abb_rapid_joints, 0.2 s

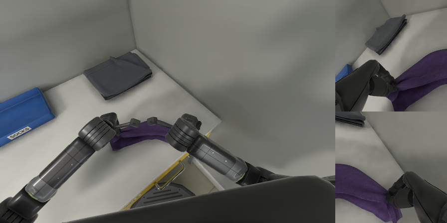R joints 10 18 -47 126 -18 -111 72, 330 -125 852, 0 0 -100, 84 -54 0, 0, tips 14 40 125, 20 48 125, 4 51 126, -13 47 122, -28 49 109. L joints 18 31 -46 124 3 -92 59, 380 140 854, 0 0 -100, -99 -13 0, 0, tips 14 -37 126, 21 -50 125, 4 -50 125, -13 -47 122, -27 -49 109. Torso joints 353. Base. Head -10 56. Camera 64 -12 1432, 54 -10 -83, -17 -99 0
T_ROB_R: MoveAbsJ [10.0,18.0,-46.9,126.1,-18.4,-111.5,72.4], vmax, fine, tool0;
T_ROB_R: g_MoveTo 0.0;
T_ROB_R: Set_thumb [14.5,40.0,124.7];
T_ROB_R: Set_index [19.6,48.2,124.9];
T_ROB_R: Set_middle [3.6,50.9,126.0];
T_ROB_R: Set_ring [-12.8,47.1,121.8];
T_ROB_R: Set_little [-27.5,48.7,109.2];
T_ROB_L: MoveAbsJ [17.6,31.1,-45.7,124.1,3.1,-91.8,59.0], vmax, fine, tool0;
T_ROB_L: g_MoveTo 0.0;
T_ROB_L: Set_thumb [14.3,-36.6,126.0];
T_ROB_L: Set_index [20.7,-50.3,125.5];
T_ROB_L: Set_middle [3.9,-49.6,125.1];
T_ROB_L: Set_ring [-12.7,-46.6,121.9];
T_ROB_L: Set_little [-27.2,-48.7,108.8];
Set_torso [352.5];
Set_base [0.0,0.0,0.0];
Set_head [-9.9,56.0];

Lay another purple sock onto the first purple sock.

T_ROB_R: MoveAbsJ [7.6,18.4,-48.3,125.5,-20.1,-109.5,74.1], vmax, fine, tool0;
T_ROB_R: Set_thumb [17.1,57.8,117.7];
T_ROB_R: Set_index [19.4,37.7,120.5];
T_ROB_R: Set_middle [4.7,44.5,122.8];
T_ROB_R: Set_ring [-12.8,47.8,121.8];
T_ROB_R: Set_little [-27.6,49.4,109.2];
T_ROB_L: MoveAbsJ [15.0,32.1,-46.4,124.0,1.2,-89.4,60.1], vmax, fine, tool0;
T_ROB_L: Set_thumb [16.9,-61.4,117.1];
T_ROB_L: Set_index [19.5,-38.1,120.5];
T_ROB_L: Set_middle [4.4,-45.7,123.5];
T_ROB_L: Set_ring [-12.7,-47.3,121.8];
T_ROB_L: Set_little [-27.2,-48.8,108.8];
Set_base [0.0,-0.1,0.0];
